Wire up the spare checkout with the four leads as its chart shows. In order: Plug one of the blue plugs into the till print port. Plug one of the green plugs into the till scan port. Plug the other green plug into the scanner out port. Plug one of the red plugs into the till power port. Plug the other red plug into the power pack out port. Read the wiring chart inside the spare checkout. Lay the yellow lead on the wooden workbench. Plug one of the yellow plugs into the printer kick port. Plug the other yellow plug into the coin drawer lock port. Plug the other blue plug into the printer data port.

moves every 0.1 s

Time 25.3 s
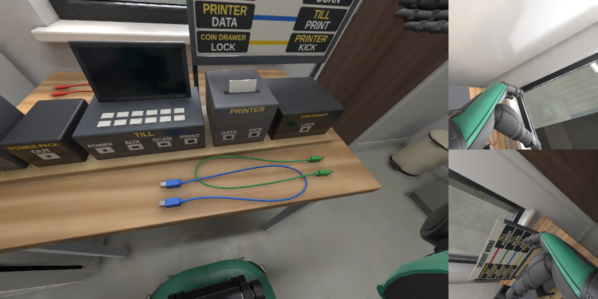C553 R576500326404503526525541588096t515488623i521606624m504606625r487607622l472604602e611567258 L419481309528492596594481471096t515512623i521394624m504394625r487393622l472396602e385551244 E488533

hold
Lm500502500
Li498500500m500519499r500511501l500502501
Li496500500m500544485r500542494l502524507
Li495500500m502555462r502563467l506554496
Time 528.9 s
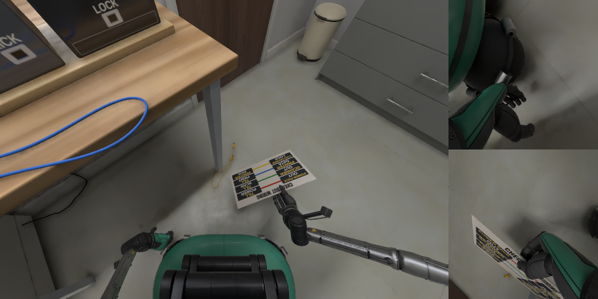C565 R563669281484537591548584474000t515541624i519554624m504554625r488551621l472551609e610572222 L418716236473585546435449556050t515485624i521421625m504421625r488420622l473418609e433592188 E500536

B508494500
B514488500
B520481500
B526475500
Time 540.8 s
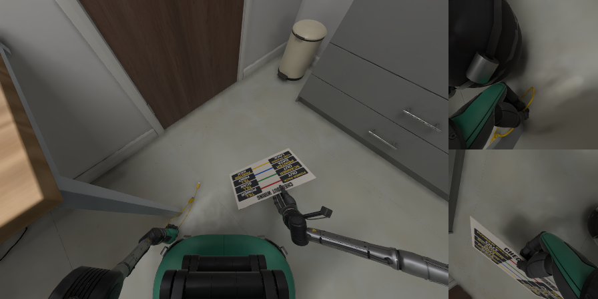C565 R563669281484537591548584474000t515542624i520554625m505554625r488552621l473549608e610572222 L422732240467583546435445552000t513458624i518450625m503455623r490469603l482467590e432597216 E500536

Ll500501498
Lr500502496l501500498
Lr500502496l501500498
Ll500500498
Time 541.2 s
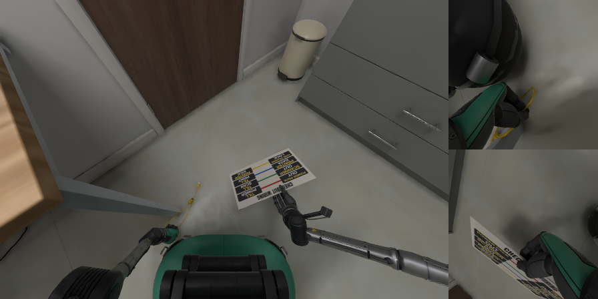C565 R563669281484537591548584474000t515542624i520554625m505554625r488552621l473549608e610572222 L422732240467583546435445552000t513458624i518450625m503455623r491469600l483468587e432597216 E500536

Lr500502496l500500498
Ll500500498
Lr500502496l500501497
hold
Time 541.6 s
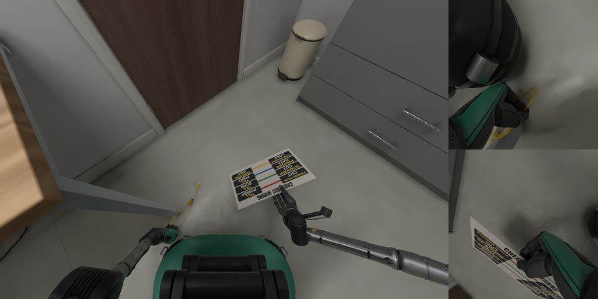C565 R563669281484537591548584474000t515542624i520554625m505554625r488552621l473549608e610572222 L422732240467583546435445552000t513458624i518450625m503455623r491470598l483468584e432597216 E500536

Lr500502496l500501497
hold
Lr500501496l500500498
Ll500500498
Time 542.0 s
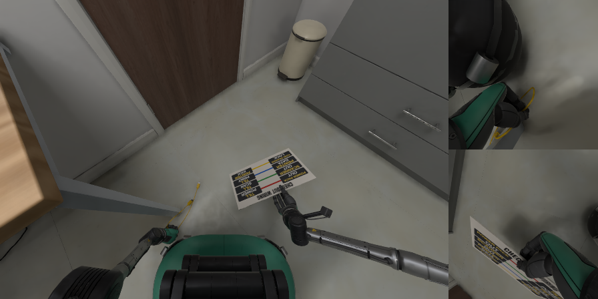C565 R563669281484537591548584474000t515542624i520554625m505554625r488552621l473549608e610572222 L422732240467583546435445552000t513458624i518450625m503455623r491471595l483469581e432597216 E500536

Lr500501496
Ll500500498
Lr500501496l500500498
hold
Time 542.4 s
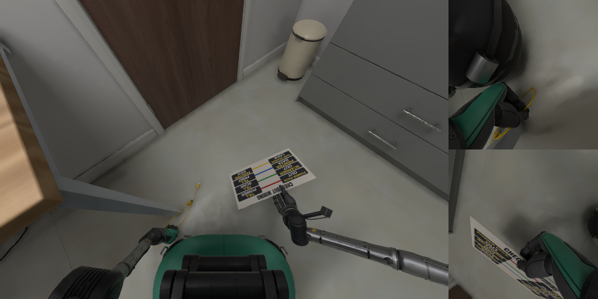C565 R563669281484537591548584474000t515542624i520554625m505554625r488552621l473549608e610572222 L422732240467583546435445552000t513458624i518450625m503455623r491470593l483469579e432597216 E500536

Lr500501496l500500498
Lr500501496
Ll500499498
Lr500501496l500499498
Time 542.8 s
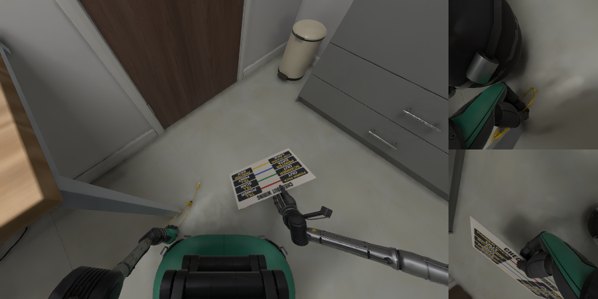C565 R563669281484537591548584474000t515542624i520554625m505554625r488552621l473549608e610572222 L422732240467583546435445552000t513458624i518450625m503455623r491470590l483469577e432597216 E500536

hold
Lr500501496l500500498
Lr500501496l500500497
hold
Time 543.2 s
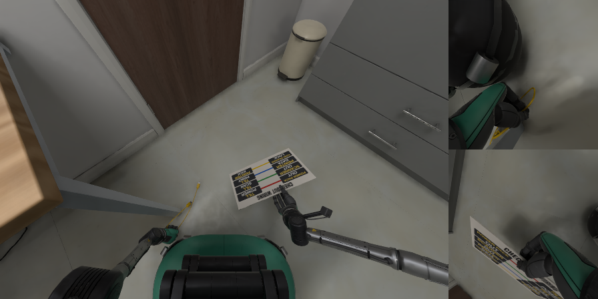C565 R563669281484537591548584474000t515542624i520554625m505554625r488552621l473549608e610572222 L422732240467583546435445552000t513458624i518450625m503455623r491471587l483468574e432597216 E500536

Lr500501496
hold
hold
Lr500500497
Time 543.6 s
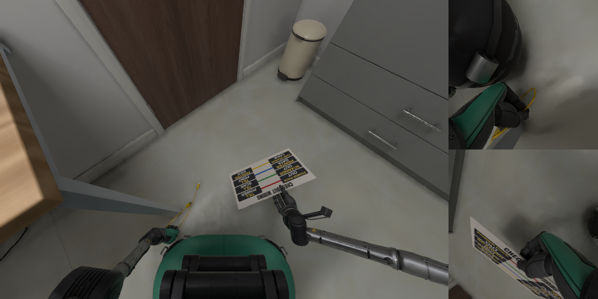C565 R563669281484537591548584474000t515542624i520554625m505554625r488552621l473549608e610572222 L422732240467583546435445552000t513458624i518450625m503455623r491471585l483468572e432597216 E500536

Lr500500497
L498497500r500500497
L498491499500501499500r500500496
L497485497
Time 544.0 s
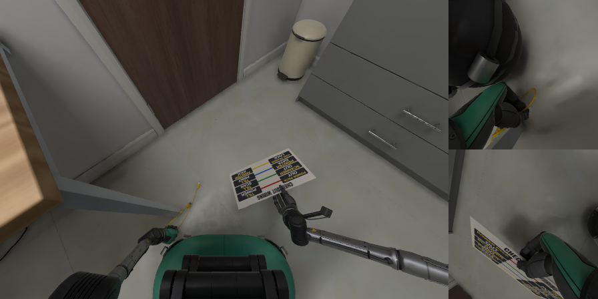C565 R563669281484538591548584474000t515542624i520554625m505554625r488552621l473549608e610572222 L421731240468583546435445553000t513458624i518450625m503455623r491470583l483468572e431597212 E500536

L498482497500502499500r500500496
L498481497500502499500
L497482497500502498500r500500496
L497482497
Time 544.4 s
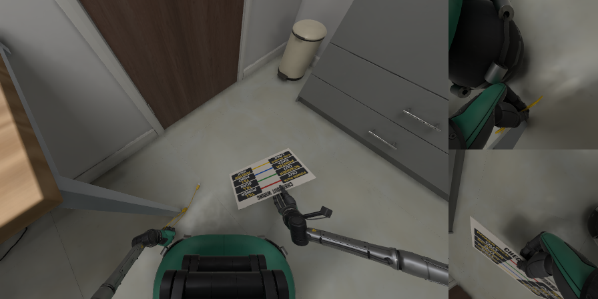C565 R563669281484537591548584474000t515542624i520554625m505554625r488552621l473549608e610572222 L420724238470584546435447555000t513458624i518450625m503455623r491469581l482468572e426594198 E500536

L497482498500502499500
L497482497500502499500
L496483497
L498485497500501499500
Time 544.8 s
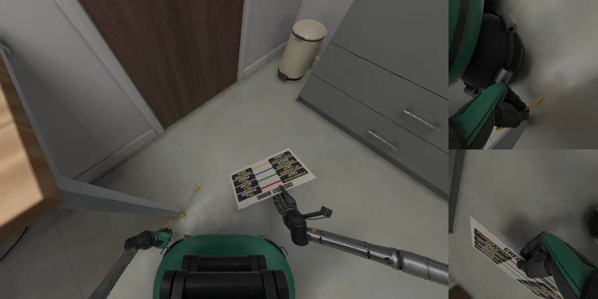C565 R563669281484537591548584474000t515542624i520554625m505554625r488552621l473549608e610572222 L419717237472584546436448556000t513458624i518450625m503455623r491469581l482468572e422591190 E500536

L499491499500501499500
hold
hold
hold
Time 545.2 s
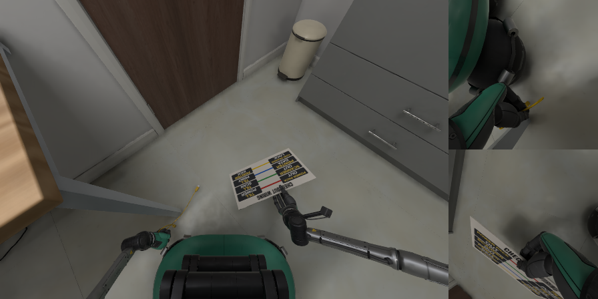C565 R563669281484538591548584474000t515542624i520554625m505554625r488552621l473549608e610572222 L419715237474585546436449557000t513458624i518450625m503455623r491469581l482468572e421589189 E500536

hold
hold
hold
hold
